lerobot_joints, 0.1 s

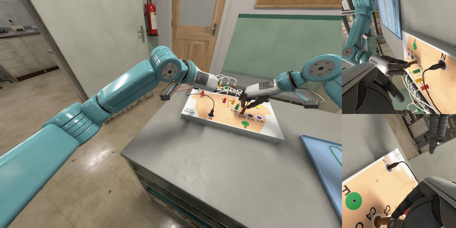R joints 74 59 -40 94 90 -76 -48, 585 -323 81, 28 -11 -95, 36 93 0, 0, tips 15 37 124, 16 55 126, 6 44 73. L joints 89 6 -60 88 61 -55 -57, 603 -137 163, 77 -30 -56, 36 93 0, 8, tips 15 -30 124, 15 -64 125, 7 -43 74. Torso joints 193. Base. Head 0 43. Camera 202 0 390, 73 0 -68, 0 -100 0
{"right_j1.pos": 74.0, "right_j2.pos": 59.4, "right_j3.pos": -40.5, "right_j4.pos": 94.4, "right_j5.pos": 90.2, "right_j6.pos": -76.0, "right_j7.pos": -47.5, "right_grip.pos": 0, "right_thumb_x.pos": 15.1, "right_thumb_y.pos": 36.9, "right_thumb_z.pos": 124.5, "right_index_x.pos": 16.1, "right_index_y.pos": 54.9, "right_index_z.pos": 125.8, "right_middle_x.pos": 6.5, "right_middle_y.pos": 43.9, "right_middle_z.pos": 73.0, "left_j1.pos": 88.7, "left_j2.pos": 6.3, "left_j3.pos": -59.6, "left_j4.pos": 88.1, "left_j5.pos": 61.3, "left_j6.pos": -54.8, "left_j7.pos": -57.0, "left_grip.pos": 9, "left_thumb_x.pos": 15.0, "left_thumb_y.pos": -30.0, "left_thumb_z.pos": 124.3, "left_index_x.pos": 15.1, "left_index_y.pos": -63.7, "left_index_z.pos": 125.0, "left_middle_x.pos": 6.6, "left_middle_y.pos": -43.2, "left_middle_z.pos": 73.8, "t1.pos": 192.7, "forward.pos": 0.0, "left.pos": 0.0, "turn_left.pos": 0.0, "pan.pos": 0.0, "tilt.pos": 43.0}

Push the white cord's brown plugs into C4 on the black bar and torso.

{"right_j1.pos": 73.9, "right_j2.pos": 59.4, "right_j3.pos": -40.5, "right_j4.pos": 94.4, "right_j5.pos": 90.1, "right_j6.pos": -75.8, "right_j7.pos": -47.6, "right_grip.pos": 0, "right_thumb_x.pos": 16.1, "right_thumb_y.pos": 47.6, "right_thumb_z.pos": 121.2, "right_index_x.pos": 18.2, "right_index_y.pos": 44.6, "right_index_z.pos": 121.5, "right_middle_x.pos": 6.5, "right_middle_y.pos": 43.9, "right_middle_z.pos": 70.0, "left_j1.pos": 88.7, "left_j2.pos": 6.3, "left_j3.pos": -59.6, "left_j4.pos": 88.1, "left_j5.pos": 61.3, "left_j6.pos": -54.8, "left_j7.pos": -57.1, "left_grip.pos": 9, "left_thumb_x.pos": 14.8, "left_thumb_y.pos": -29.8, "left_thumb_z.pos": 124.3, "left_index_x.pos": 15.8, "left_index_y.pos": -63.3, "left_index_z.pos": 124.9, "left_middle_x.pos": 6.5, "left_middle_y.pos": -43.2, "left_middle_z.pos": 73.7, "t1.pos": 192.7, "forward.pos": 0.0, "left.pos": -0.1, "turn_left.pos": 0.0, "pan.pos": 0.2, "tilt.pos": 42.9}
